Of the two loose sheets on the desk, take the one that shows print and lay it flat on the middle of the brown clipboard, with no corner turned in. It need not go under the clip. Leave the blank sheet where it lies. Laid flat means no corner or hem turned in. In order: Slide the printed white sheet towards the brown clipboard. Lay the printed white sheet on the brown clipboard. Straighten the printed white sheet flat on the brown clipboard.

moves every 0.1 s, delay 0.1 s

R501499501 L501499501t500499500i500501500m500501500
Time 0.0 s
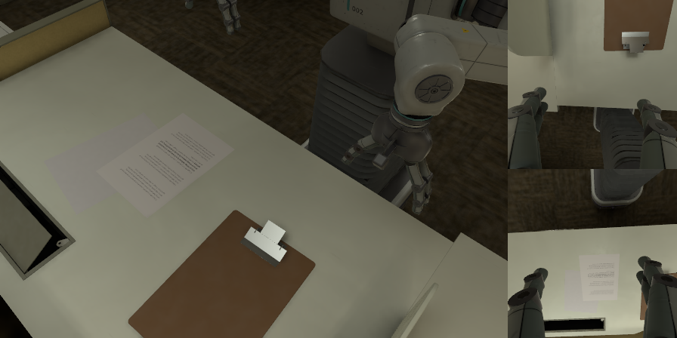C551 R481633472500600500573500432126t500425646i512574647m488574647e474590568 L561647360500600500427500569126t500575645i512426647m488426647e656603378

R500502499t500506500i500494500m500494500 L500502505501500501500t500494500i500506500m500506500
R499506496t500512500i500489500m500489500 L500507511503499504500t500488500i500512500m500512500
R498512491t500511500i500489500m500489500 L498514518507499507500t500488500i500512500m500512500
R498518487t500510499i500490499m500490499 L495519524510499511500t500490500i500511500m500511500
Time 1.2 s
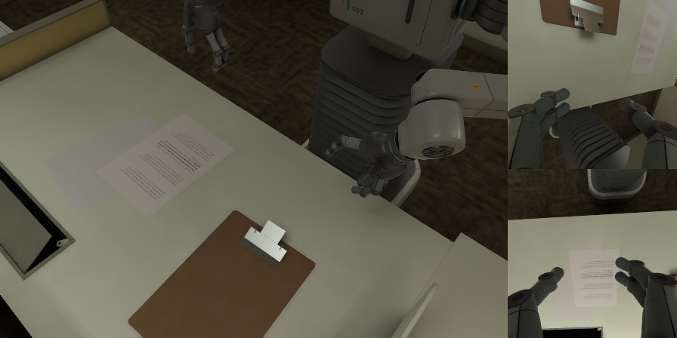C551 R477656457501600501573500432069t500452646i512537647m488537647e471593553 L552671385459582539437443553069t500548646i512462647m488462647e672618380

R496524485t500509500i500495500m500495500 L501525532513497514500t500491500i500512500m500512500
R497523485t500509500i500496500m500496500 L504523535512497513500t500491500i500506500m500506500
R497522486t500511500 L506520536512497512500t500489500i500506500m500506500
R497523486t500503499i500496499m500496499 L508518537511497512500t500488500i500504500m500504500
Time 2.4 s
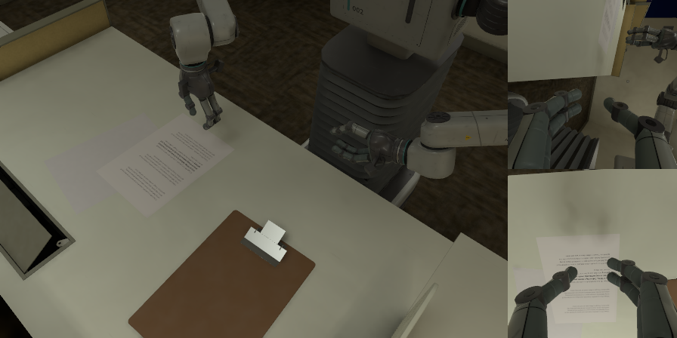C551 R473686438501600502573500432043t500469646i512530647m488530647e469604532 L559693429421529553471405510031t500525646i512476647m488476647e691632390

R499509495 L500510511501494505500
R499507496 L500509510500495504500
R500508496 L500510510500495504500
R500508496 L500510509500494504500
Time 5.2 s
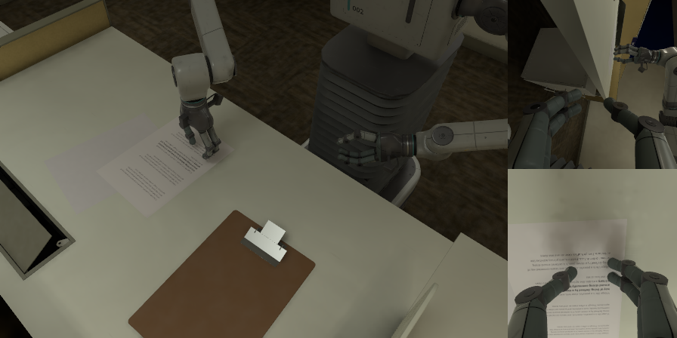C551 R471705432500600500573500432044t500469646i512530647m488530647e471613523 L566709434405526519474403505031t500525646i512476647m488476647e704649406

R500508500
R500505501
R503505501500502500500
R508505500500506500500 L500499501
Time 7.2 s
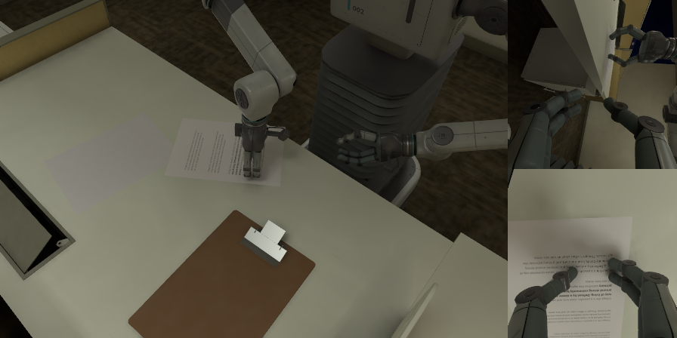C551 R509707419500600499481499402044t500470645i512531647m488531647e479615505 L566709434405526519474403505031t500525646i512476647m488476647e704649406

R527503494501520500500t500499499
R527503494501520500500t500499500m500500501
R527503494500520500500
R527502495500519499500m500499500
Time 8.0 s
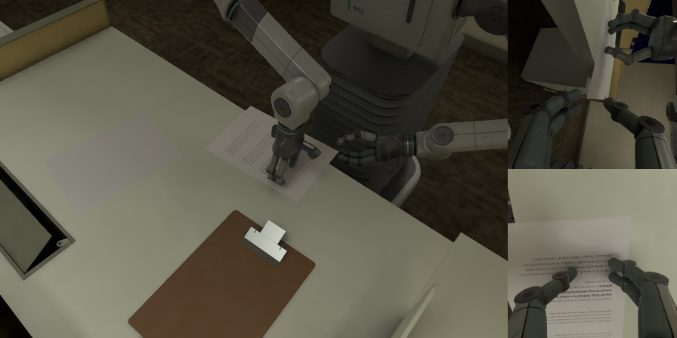C551 R527707413500600499436499423045t500469645i512531647m488532647e486617495 L566709434405526519474403505031t500525646i512476647m488476647e704649406

hold
Rm500497500
hold
Ri500500501
Rt500499501
L495500502
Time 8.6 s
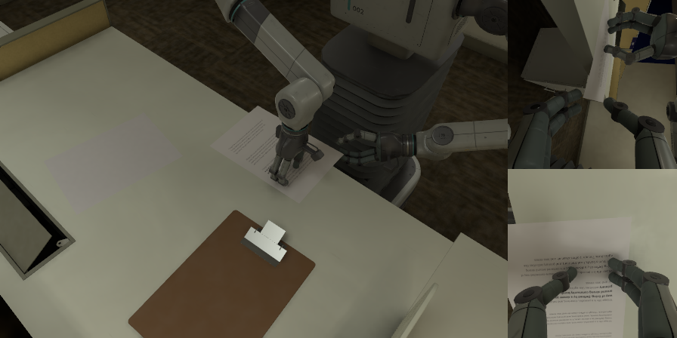C551 R528707413500600500435500424045t500469645i512530647m488531647e486617495 L566709434405526519474403505031t500525646i512476647m488476647e704649406

Rm500497500 L485502504500499500500
R501503502500501500500t500499500m500499500 L477502505
Rm500501500 L476502505t500498500i500501500m500501500
L479502505500500500500t500496499i500503499m500503499
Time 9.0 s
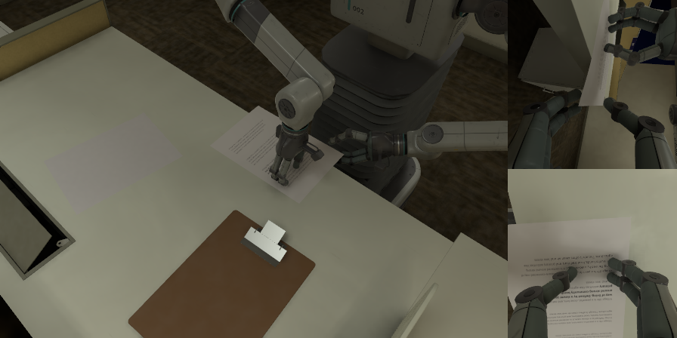C551 R528707413500600499434499425044t500469645i512530647m488529647e486617495 L558710435405526518475403505031t500525646i512476647m488476647e697654402

L485502504t500497500i500503500m500503500e482507488
L493501502t500498499i500502499m500502499
L498499501t500497499i500502499m500502499
Lt500499500i500501500m500501500
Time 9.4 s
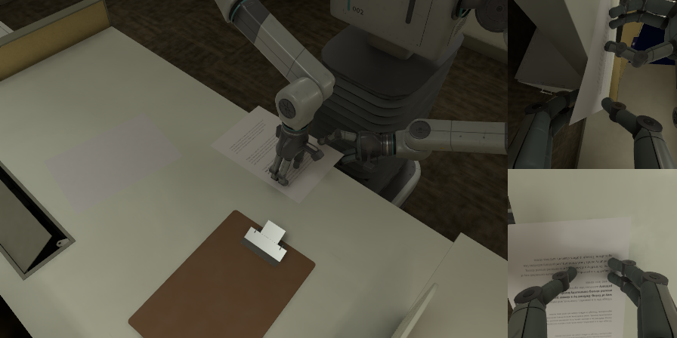C551 R528707413500600499434499425044t500469645i512530647m488530647e486617495 L554711436405526518475403505024t500521645i512480646m488480646e692656399

Lt500497500i500502500m500502500
Lt500497501i500503501m500503501
Ri500499500 Lt500496500i500504500m500504500
Lt500496500i500504500m500504500
Lt500495500i500505500m500505500
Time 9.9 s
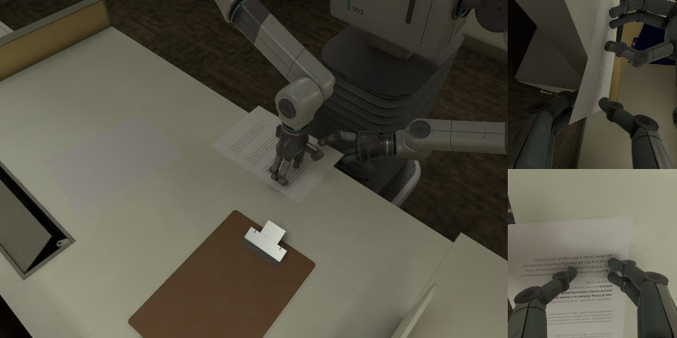C551 R528707413500600499434499425044t500469645i512530647m488530647e486617495 L554711436405526518475403505016t500517645i512483646m488483646e692656399

Li500504500m500504500
Lt500496500i500504500m500504500
Lt500496500i500505500m500505500
Lt500496500
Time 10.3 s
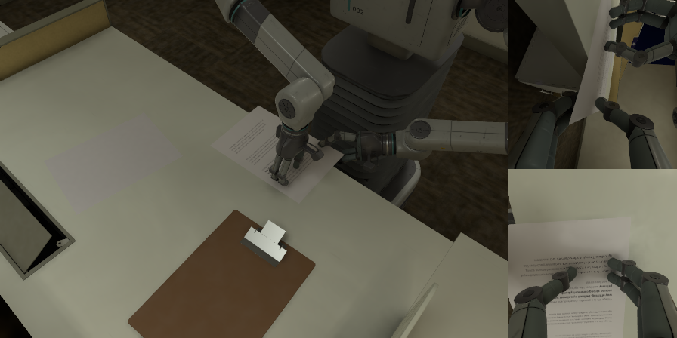C551 R528707413500600500434499425044t500469645i512530647m488530647e486617495 L554711436405526518475403505007t500512645i512488646m488488646e692656399

Lt500496500i500505500m500505500
Lt500496500i500505500m500505500
Lt500496500i500505500m500505500
Lt500495500i500505500m500505500
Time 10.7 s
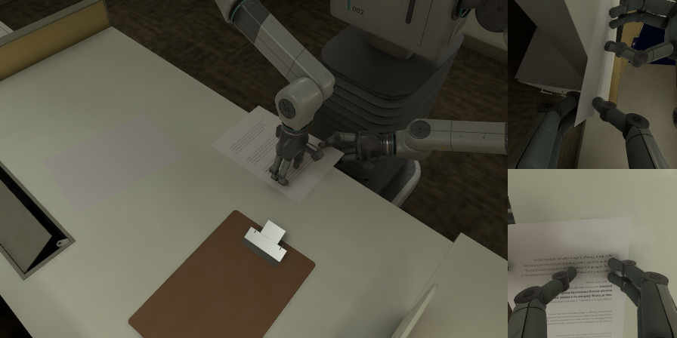C551 R528707413500600500434499425044t500469645i512530647m488530647e486617495 L554711436405526518475403505000t500508646i512493647m488492647e692656399

Rm500501500 Li500506500m500506500
Lt500499499i500506499m500507499
Lt500495498i500504498m500505498
Lt500492497i500505497m500506497
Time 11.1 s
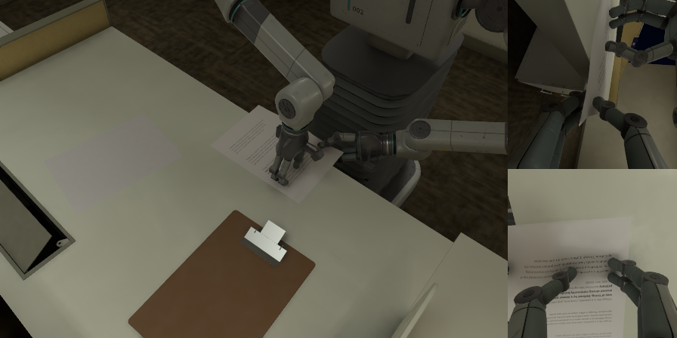C551 R528707413500600500434499425044t500469645i512530647m488530646e486617495 L554711436405526518475403505000t500509647i512495648m488494648e692656399

Rt500499501
Li500505498
hold
L499499500
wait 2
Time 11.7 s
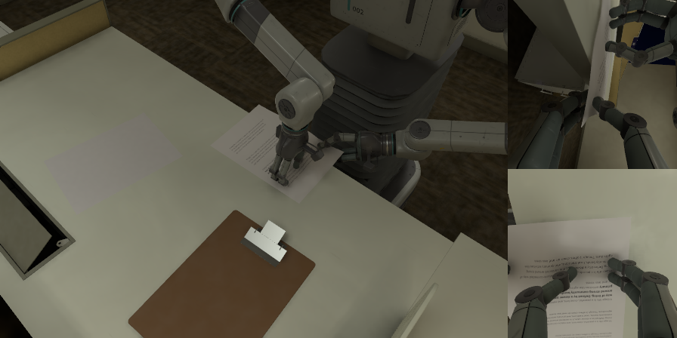C551 R528707413500600500434500425044t500469646i512530647m488530646e486618495 L554711436405526518475403505000t500508647i512494648m488493648e692656399

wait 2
R501493502t500498500
R501481502 L500497501
R499463502t500499500e498482505 L500487500500500503500
R497451506t500501500e496475509 L498475499501500506500
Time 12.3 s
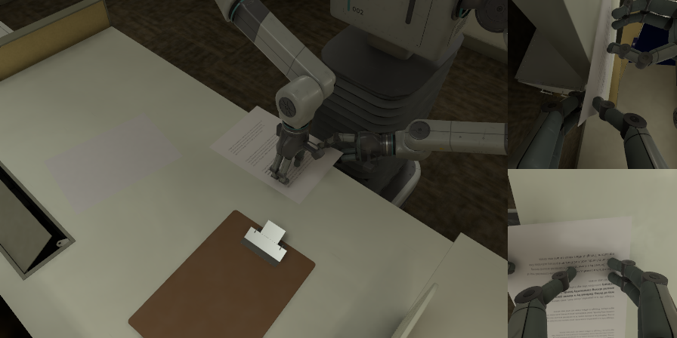C551 R528703413500600500434500425045t500468646i512529647m488530646e485614496 L554710436405525518475403505000t500508647i512494648m488493648e693656400

R490452518i500501500e489476519 L495461495502500509500e507497505
R482462531e480481532 L489451489502500511500
R475473541e477486539 L485446485502500512500
R472479544e477489544 L483446483502499512500
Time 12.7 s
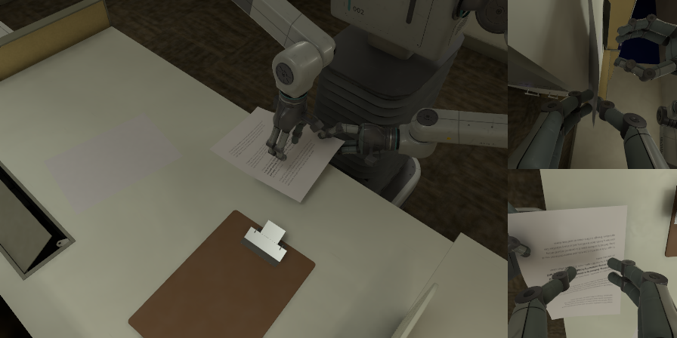C551 R524685422500600499434499425045t500469646i512530647m488530646e478605508 L551694432403512519488401502000t500508647i512494648m488493648e696655401

R472483546e479493546 L483446482502499512500
R472483546e482493548 L483447481502498511500
R473483546 L481449479501493510500
R473484545 L480452477500488509500
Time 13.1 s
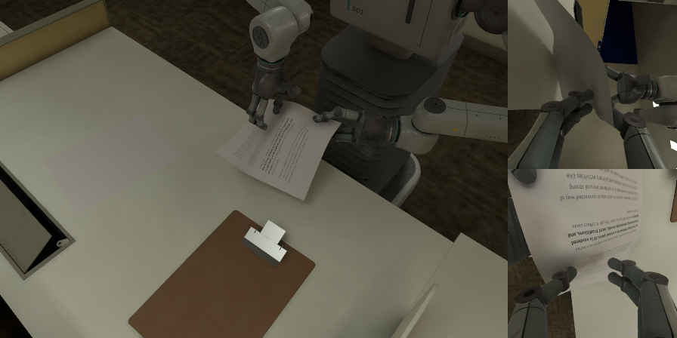C551 R512678440500600499434499425045t500469646i512530647m488530646e471602530 L543672424402496517503400499000t500508647i512494648m488493648e694656401

R472484545 L478458473500484508500
R471483546e494499554 L477465469500481506500
R472483546 L477475467500479504500
R473483546 L477482465500479503500
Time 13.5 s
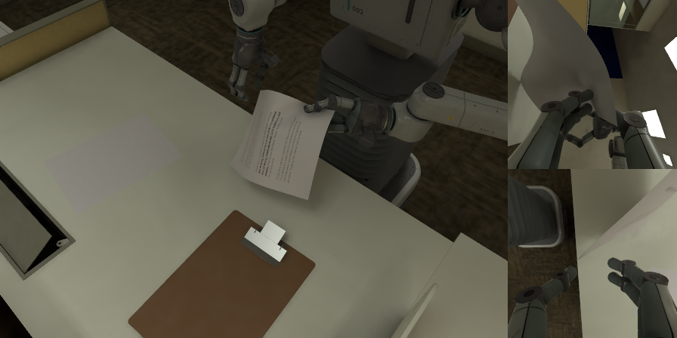C551 R501672459500600499434499425045t500469646i512530647m488530646e468602553 L534656412401487494513401501000t500508647i512494648m488493648e684660396

R473484546 L478489465500479502500
R473483545 L478492465500479501500
R472483546 L478494466499479500500
R473483544 L479496467500479500500
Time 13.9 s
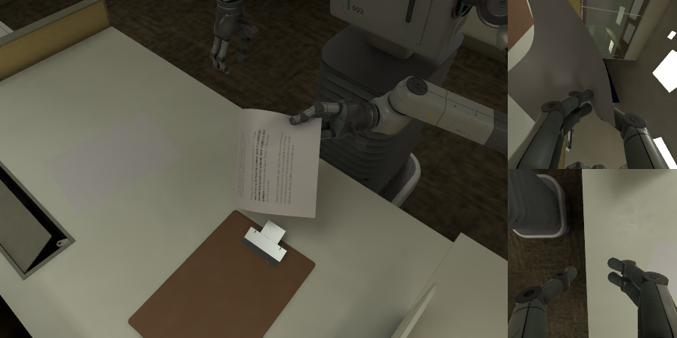C551 R490666478500600499434499425045t500469646i512530647m488530646e471607576 L524651397408484465515401505000t500508647i512494648m488493648e669670396

R479486536 L480497467501479499500
R485490526 L479497467501479499500
R492494514 L479497467501480498500
L480498467502480497500
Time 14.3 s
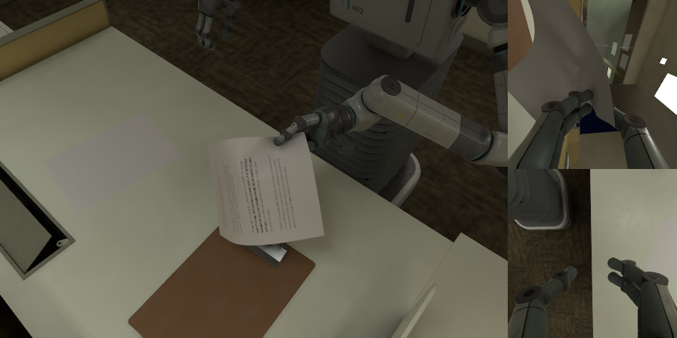C551 R482661491500600499434500425045t500469646i512530647m488530646e476611588 L515651383421486440511401508000t500508647i512494648m488493648e651679399

L480498466503479497500
L479499466504480497500
L479498465504480497500
L478497464504480497500
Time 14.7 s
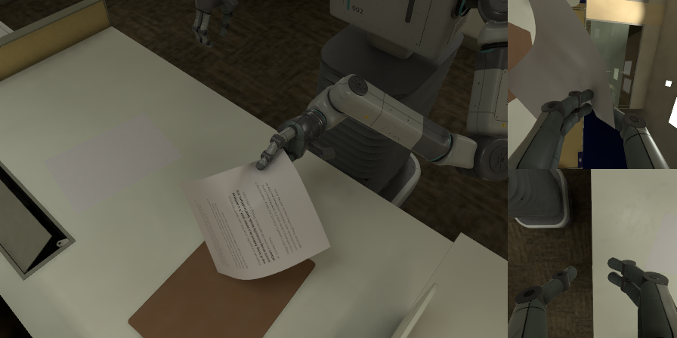C551 R481661492500600500434500425045t500469646i512530647m488530646e476611588 L506651368441492420505400506000t500508647i512494648m488493648e630682404

L477498462506480497500e442489509
Re499496497 L476498460507481498500e441481507
L475498457508482498500e441473508
L473499455509482497500e439464510
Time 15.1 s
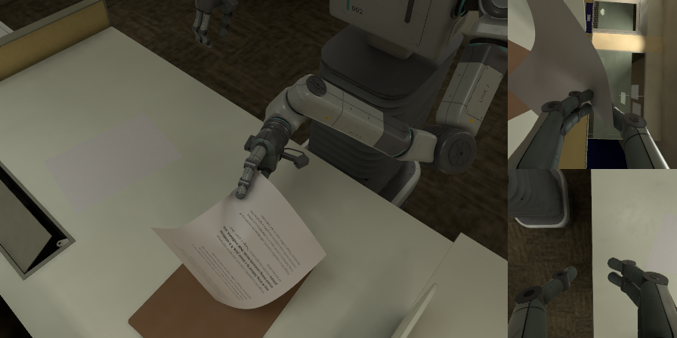C551 R481661492500600500434500425045t500469646i512530647m488530646e476610588 L496651352465501406500400499000t500508647i512494648m488493648e607675408

L476511463510486497500e448465511
L482526476511490498500e461472512
L490538499510495499500e478491514
L496541522509499499500e492508516
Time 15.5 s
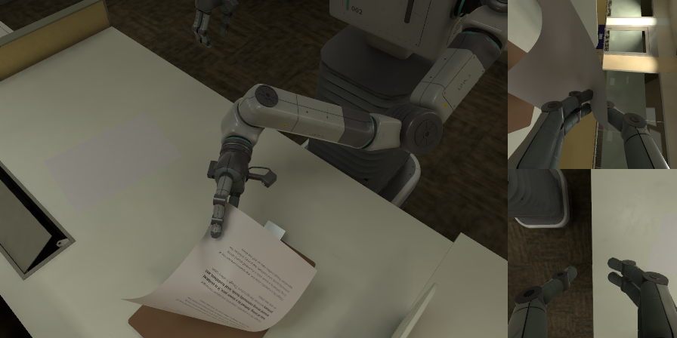C551 R481661492500600500434500425045t500469646i512530647m488530646e476610588 L487658339483516403497401485000t500508647i512494648m488493648e590665413

L499545536508500499500e498517518
L499541538507500499500e498516519
L498544537507500499500e498514519
L498544534507500499500e497512519
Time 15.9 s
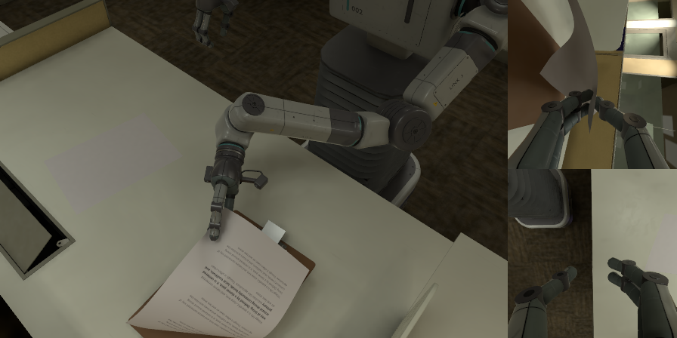C551 R481661492500600500434500425045t500469646i512530647m488530646e476610588 L486677353484526405495404474000t500508647i512494648m488493648e591672420

L499540527507500499500e497509516
L500536521507500499500e497506514
R502498500 L501528512505500500500
L501520507503500500500
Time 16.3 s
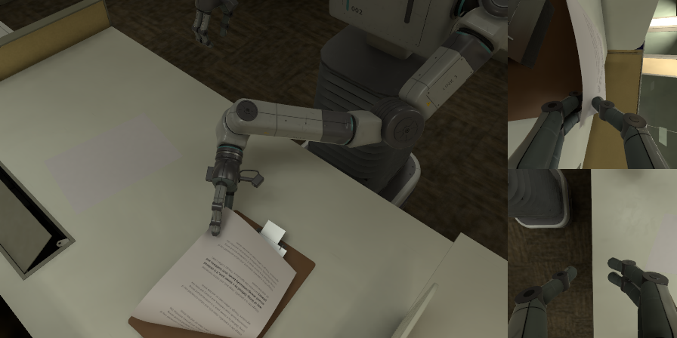C551 R481661492500600500434500425045t500469646i512530647m488530646e476610588 L485694363484535408494406465000t500508647i512494648m488493648e591676426

L501509503502500500500
L501502501
L502499500
hold
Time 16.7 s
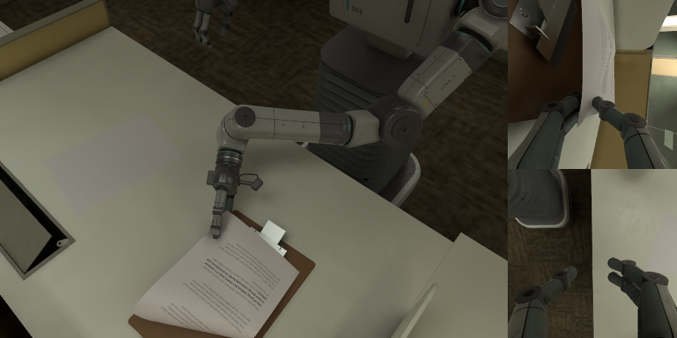C551 R481661492500600500434500425045t500469646i512530647m488530646e476610588 L485698365484537409494407463000t500508647i512494648m488493648e590676427

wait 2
L502498500
R502498499 L503497499
hold
L502498500
hold
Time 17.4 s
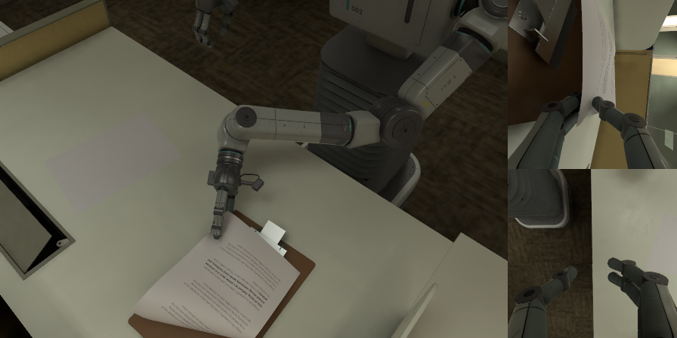C551 R482661491500600500434500425045t500469646i512530647m488530646e476610588 L485698364484538409494407463000t500508647i512494648m488493648e591677427

hold
hold
L501488500498500500500
L501476499497500501500
L502461498495500501500e498493492
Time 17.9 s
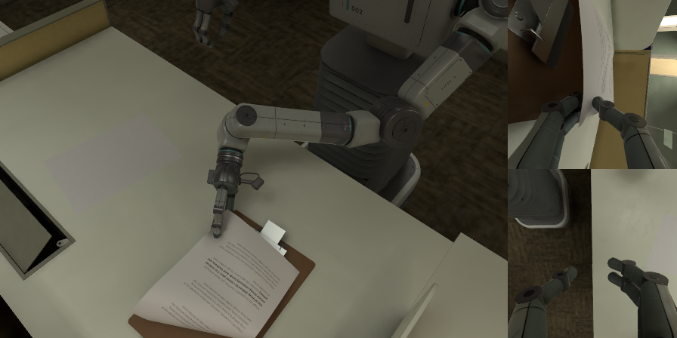C551 R481661491500600500434500425045t500469646i512530647m488530646e476610588 L485693364484535408494406465000t500508647i512494648m488493648e591677427

L502452498493500501500e498491490
L501445498491500501500e497489490
L502447498492500501500e496489492
L502447497492500501500e495488491
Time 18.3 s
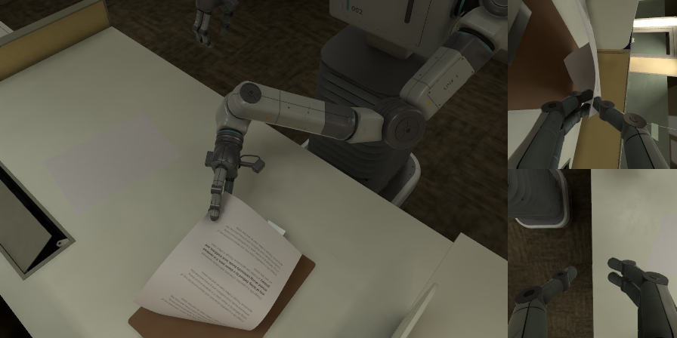C551 R482661491500600500434500425045t500469646i512530647m488530646e476610588 L485673363483525405495403475000t500508647i512494648m488493648e590673422

L502446497492500502500e494486491
L501449494492500502500e494485490
L501448488492500502500e493482489
L502453477493500501500e494481487
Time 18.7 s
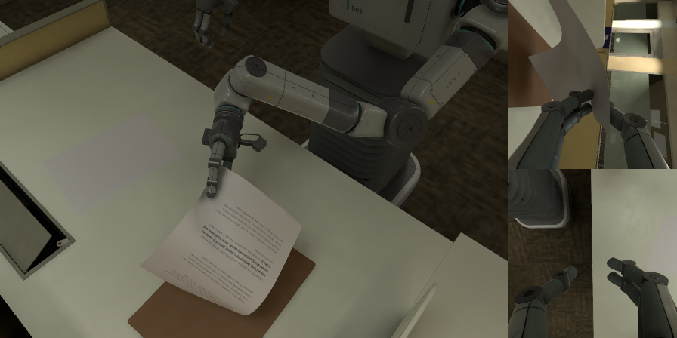C551 R482661491500600500434500425045t500469646i512530647m488530646e476610588 L485652361483514403498401486000t500508647i512494648m488493648e589668418

L502459468494500501500e495479486
L502469459496500500500e496478485
L501478454e495478487
L502486449e496477487
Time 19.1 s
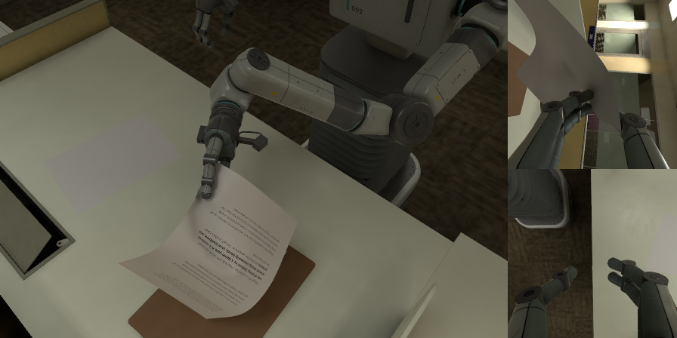C551 R482661491500600500434500425045t500469646i512530647m488530646e476610588 L485639345483509402498400492000t500508647i512494648m488493648e587659412

L502491449e495476489
L502494454e495476491
L502495464e494479494
L502496473e494482496
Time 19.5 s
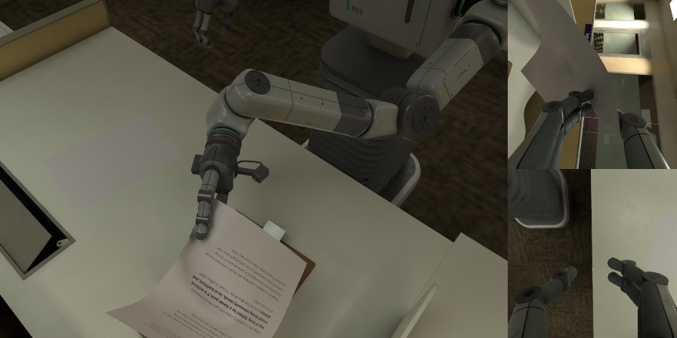C551 R482661491500600500434500425045t500469646i512530647m488530646e476610588 L484636326483509402498400492000t500508647i512494648m488493648e586651408

L502497481e495485498
L502498491e496491499
L502498497
hold
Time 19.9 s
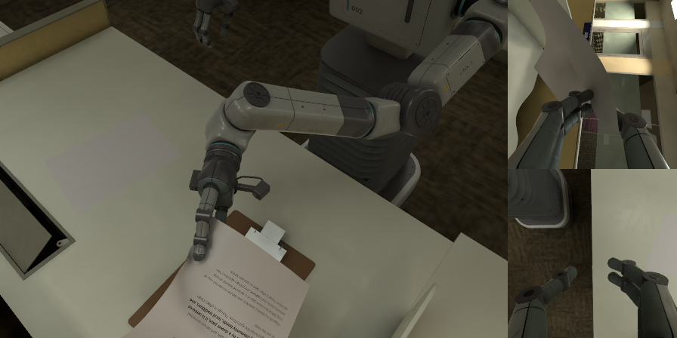C551 R482661491500600500434500425045t500469646i512530647m488530646e476610588 L484636321483509402498400492000t500507647i512494648m488493648e585648407

hold
L502498501
hold
hold
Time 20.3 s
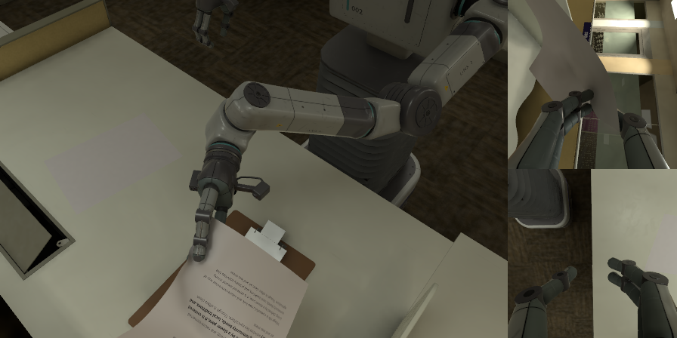C551 R482661491500600500434500425045t500469646i512530647m488530646e476610588 L484636321483509402498400492000t500507647i512494648m488493648e585648407

hold
L503499502
hold
L502498501
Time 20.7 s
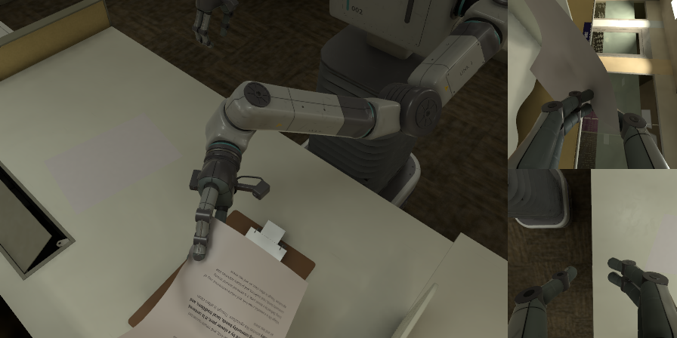C551 R482661491500600500434500425045t500469646i512530647m488530646e476610588 L484636321483509402498400492000t500507647i512494648m488493648e585648407

hold
hold
hold
hold
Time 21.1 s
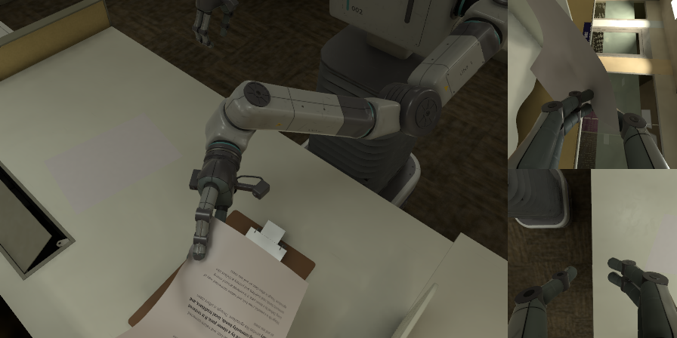C551 R482661491500600500434500425045t500469646i512530647m488530646e476610588 L484636321483509402498400492000t500507647i512494648m488493648e585648407

hold
hold
hold
L502508501502500500500
L502519503503500500500
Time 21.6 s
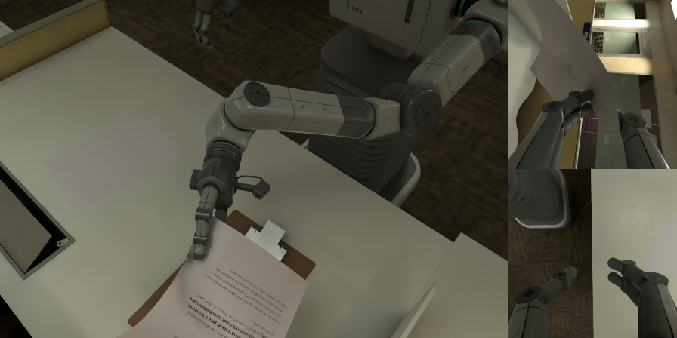C551 R482661491500600500434500425045t500469646i512530647m488530646e476610588 L484637321483509402498400491000t500508647i512494648m488493648e585648407

L502531511504500500500
L502537519505500500500
L502538528506500499500e503521509
L503534534505500499500e504520509
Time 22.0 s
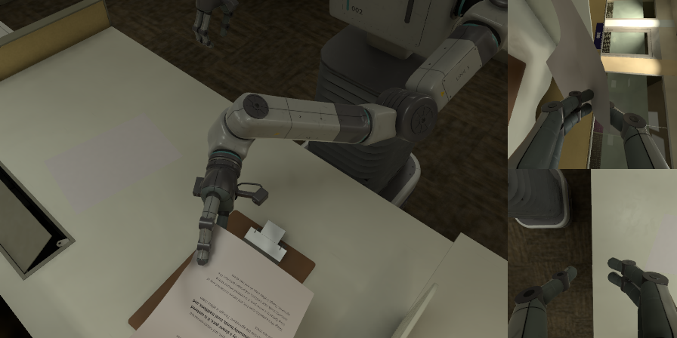C551 R481661491500600500434500425045t500469646i512530647m488530646e476610588 L484652328483516403497401484000t500508647i512494648m488493648e587656410

L502532537505500499500e503521512
L502531536505499500500e501519514
L501534537505499500500e500519515
L501533535505500499500e501517516
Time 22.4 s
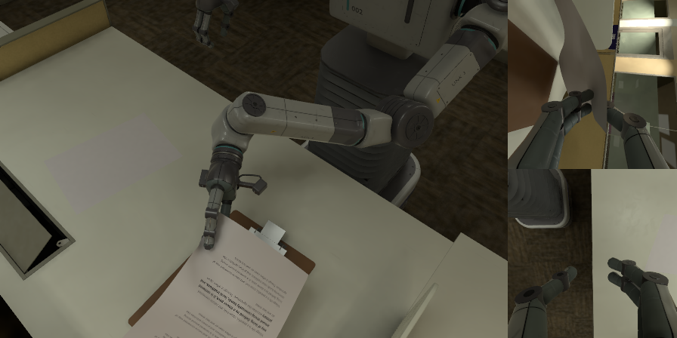C551 R482661491500600500434500425045t500469646i512530647m488530646e476610588 L485666343484523404497403477000t500508647i512494648m488493648e589666415

L501534534505500499500e501515516
L502535533505500499500
L502538531505500499500
L502538527506500500500
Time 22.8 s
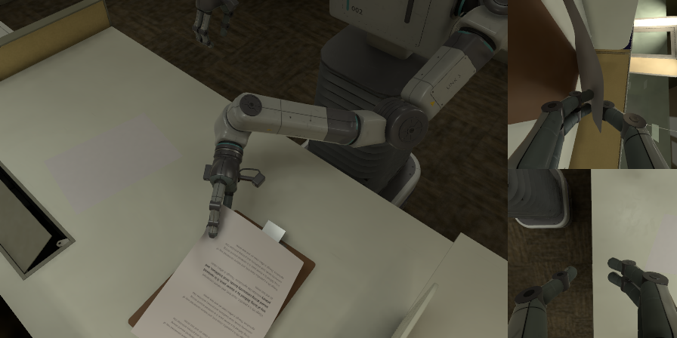C551 R482661491500600500434500425045t500469646i512530647m488530646e476610588 L485681357484530406495405470000t500508647i512494648m488493648e590673422

L501535522505500500500e498507513
L501529515504500499500e498503508
L501522510504500499500
L502516506503500500500
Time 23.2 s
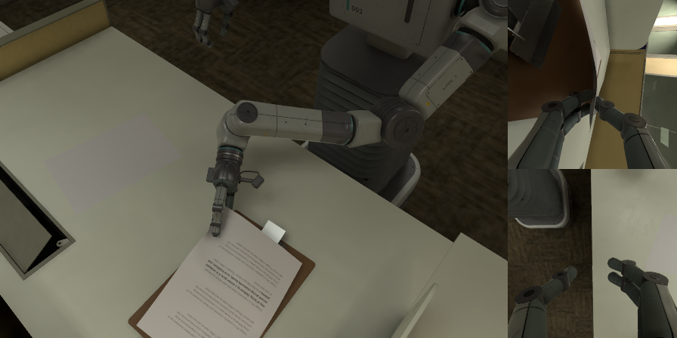C551 R482661491500600500434500425045t500469646i512530647m488530646e476610588 L485695364484536408494407464000t500508647i512494648m488493648e591676426

L502508502
hold
L501498500
hold
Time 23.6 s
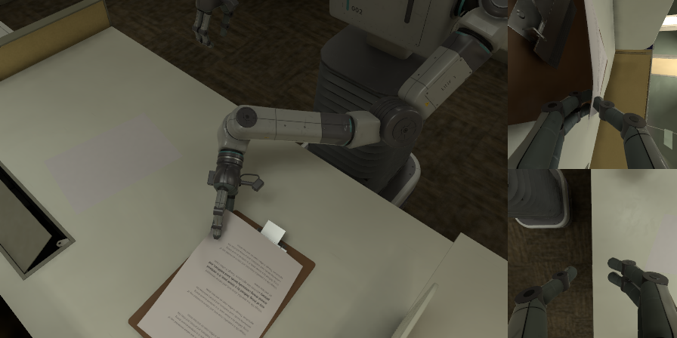C551 R482661491500600500434500425045t500469646i512530647m488530646e476610588 L485697364484537409494407463000t500508647i512494648m488493648e591677427

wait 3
L501498499500501500500
L501498498500503500500
L501499498500504500500
L501499499500504500500
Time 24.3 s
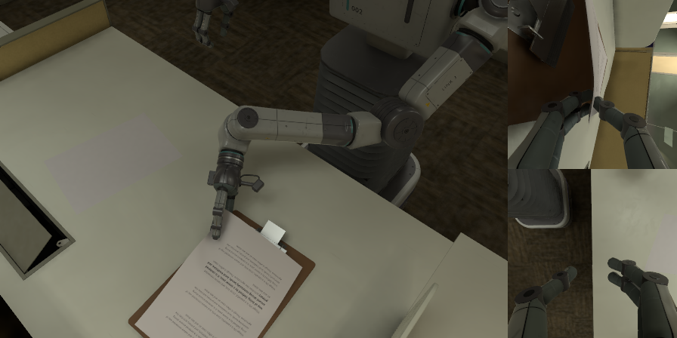C551 R482661491500600500434500425045t500469646i512530647m488530646e476610588 L485697364481537409493407463000t500508647i512494648m488493648e592678426

L500498499
hold
hold
hold
hold
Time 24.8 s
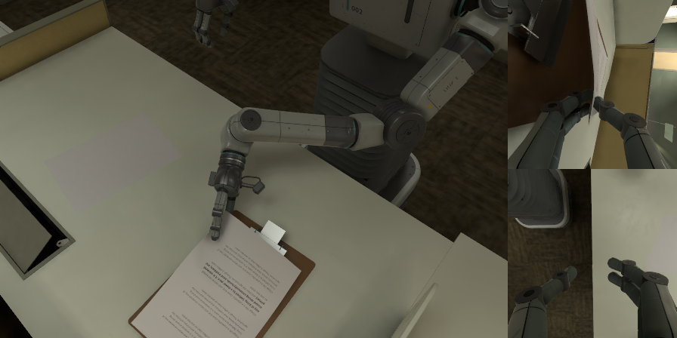C551 R482661491500600500434500425045t500469646i512530647m488530646e476610588 L484697363479537410492407464000t500508647i512494648m488493648e593678426

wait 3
L501498499504500500500t500495498i500503499m500504498
L501497498508500499500t500503499i500495499m500497499
L501496497513500497500t500512499i500487499m500488499
L501498497517500496500t500515499i500484499m500486499
L500499497519500496500m500487500e486487503
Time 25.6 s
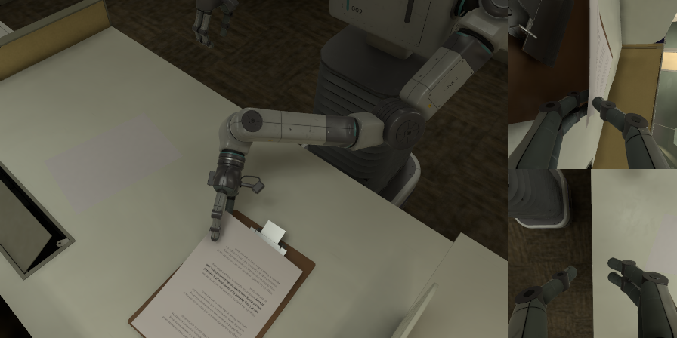C551 R482661491500600500434500425045t500469646i512530647m488530646e476610588 L484697363481549415489413452009t500514646i512488647m488488647e590675425

L501500496519500496500m500493500
L501501496518500496500
L501501495519500496500i500499500
L500501495519500497500
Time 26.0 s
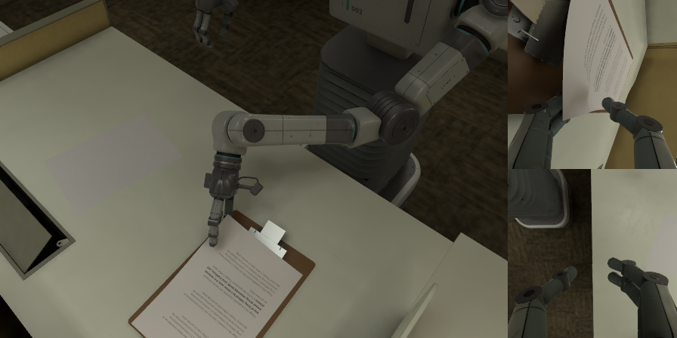C551 R481661491500600500434500425045t500469646i512530647m488530646e476610588 L484699361485571431484430431028t500523646i512478646m488478647e585669425

L500501495519500497500e481470497
L501503495519500496500e480466497
L501505498518500496500e482462494
L502504498515500497500e486463490
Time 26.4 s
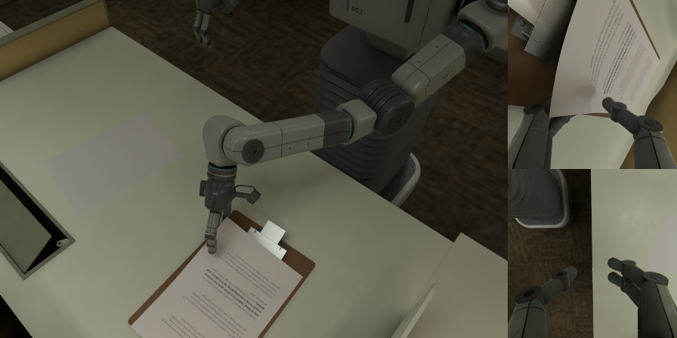C551 R482661491500600500434500425045t500469646i512530647m488530646e476610588 L484701360489588453481452414028t500523646i512478646m488478647e578657423

L502502499510500498500e491467490
L506502493508498498500e493462489
L507502494508498498500e493454486
L503500505507501499500e496468491
